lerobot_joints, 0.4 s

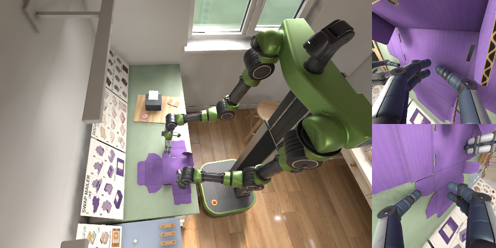R joints 6 5 73 5 -70 -90, 524 -161 39, 21 68 -70, -1 72 70, 52, tips 0 -35 146, 12 34 147, -12 34 147. L joints -19 2 77 -7 -72 -74, 466 22 23, 8 -59 -80, 16 80 -58, 8, tips 0 11 144, 12 -14 147, -12 -14 147. Torso joints 776. Base. Camera 591 453 1387, -15 -51 -85, -98 18 6
{"right_j1.pos": 6.0, "right_j2.pos": 5.3, "right_j3.pos": 73.4, "right_j4.pos": 4.9, "right_j5.pos": -69.9, "right_j6.pos": -89.6, "right_grip.pos": 41, "right_thumb_x.pos": 0.0, "right_thumb_y.pos": -34.9, "right_thumb_z.pos": 145.6, "right_index_x.pos": 11.5, "right_index_y.pos": 34.0, "right_index_z.pos": 146.8, "right_middle_x.pos": -11.5, "right_middle_y.pos": 34.0, "right_middle_z.pos": 146.8, "left_j1.pos": -18.8, "left_j2.pos": 2.0, "left_j3.pos": 76.9, "left_j4.pos": -6.6, "left_j5.pos": -71.6, "left_j6.pos": -73.9, "left_grip.pos": 7, "left_thumb_x.pos": 0.0, "left_thumb_y.pos": 11.4, "left_thumb_z.pos": 144.0, "left_index_x.pos": 11.5, "left_index_y.pos": -14.2, "left_index_z.pos": 146.7, "left_middle_x.pos": -11.5, "left_middle_y.pos": -14.2, "left_middle_z.pos": 146.7, "t1.pos": 776.2, "forward.pos": 0.0, "left.pos": 0.0, "turn_left.pos": 0.0}

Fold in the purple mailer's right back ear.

{"right_j1.pos": 4.1, "right_j2.pos": 4.4, "right_j3.pos": 77.9, "right_j4.pos": 4.6, "right_j5.pos": -73.5, "right_j6.pos": -87.3, "right_grip.pos": 34, "right_thumb_x.pos": 0.0, "right_thumb_y.pos": -36.0, "right_thumb_z.pos": 145.9, "right_index_x.pos": 11.5, "right_index_y.pos": 34.1, "right_index_z.pos": 146.7, "right_middle_x.pos": -11.5, "right_middle_y.pos": 34.1, "right_middle_z.pos": 146.7, "left_j1.pos": -18.7, "left_j2.pos": 2.4, "left_j3.pos": 75.0, "left_j4.pos": -7.1, "left_j5.pos": -70.4, "left_j6.pos": -73.6, "left_grip.pos": 36, "left_thumb_x.pos": 0.0, "left_thumb_y.pos": 48.0, "left_thumb_z.pos": 149.7, "left_index_x.pos": 11.5, "left_index_y.pos": -14.4, "left_index_z.pos": 146.8, "left_middle_x.pos": -11.5, "left_middle_y.pos": -14.4, "left_middle_z.pos": 146.8, "t1.pos": 775.2, "forward.pos": 0.0, "left.pos": 0.0, "turn_left.pos": 0.0}
